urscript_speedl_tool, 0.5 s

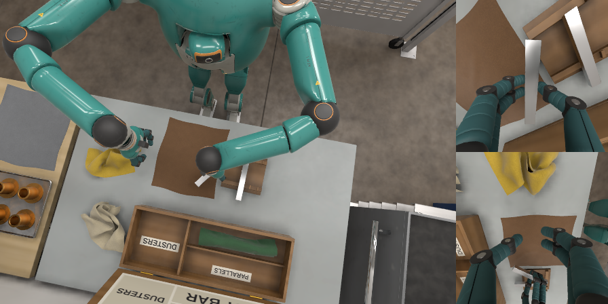R -261 791 143, 1 100 1, 20 -1 98, 29, tips 0 -24 145, 12 22 147, -12 22 146. L -46 885 89, 0 100 0, 67 0 -74, 14, tips 0 15 146, 12 -17 146, -12 -16 147. Base. Camera 1804, 0 99 17, 100 0 0

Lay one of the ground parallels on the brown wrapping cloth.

speedl(in_tool([0.000, 0.000, 0.000, 0.00, 0.00, 0.00]), a=5) # right
rq_move(196) # right
set_thumb([0.000, 0.000, 0.000]) # right
set_index([0.000, 0.000, 0.000]) # right
set_middle([0.000, 0.000, 0.000]) # right
speedl(in_tool([-0.026, -0.043, 0.004, 0.00, 0.00, 0.60]), a=5) # left
rq_move(254) # left
set_thumb([0.000, 0.000, 0.000]) # left
set_index([0.000, 0.000, 0.000]) # left
set_middle([0.000, 0.000, 0.000]) # left
set_base([0.000, 0.000, 0.000])
